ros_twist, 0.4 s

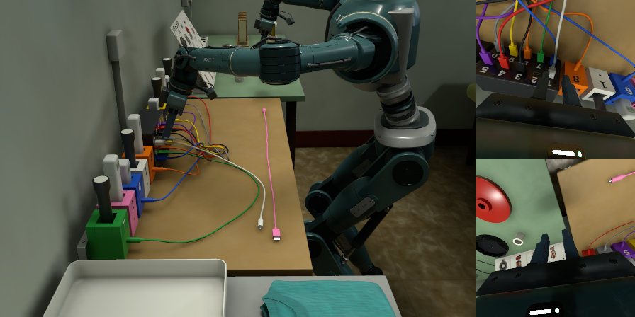R 433 -330 180, 22 3 -98, -15 99 0, 26. L 541 361 119, 34 8 -94, -26 97 -1, 26. Base. Camera 24 1534 638, 24 -87 -43, -97 -25 -2

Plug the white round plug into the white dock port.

right_twist: {linear: {x: 0.000, y: 0.000, z: 0.000}, angular: {x: 0.00, y: 0.00, z: 0.00}}
right_gripper: {position: 0.026}
left_twist: {linear: {x: -0.142, y: 0.083, z: 0.036}, angular: {x: 0.00, y: 0.00, z: 0.57}}
left_gripper: {position: 0.026}
cmd_vel: {linear: {x: 0.000, y: 0.000}, angular: {z: 0.000}}
